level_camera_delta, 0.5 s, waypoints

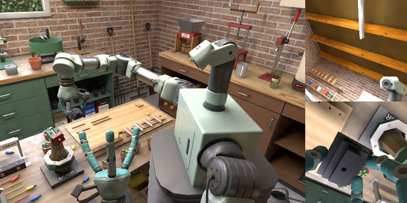R -342 544 850, 0 100 1, -74 1 -67, 47, tips 0 -50 146, 18 13 149, -18 12 147. L -89 338 439, -11 -82 55, 16 -57 -81, 142, tips 0 82 147, 71 -41 147, -71 -41 147. Base. Camera 813, 2 48 88, 100 -5 0

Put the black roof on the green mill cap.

R439489391500500500485t500516498i499493499m503488497 L500500499500500500500 B500500500
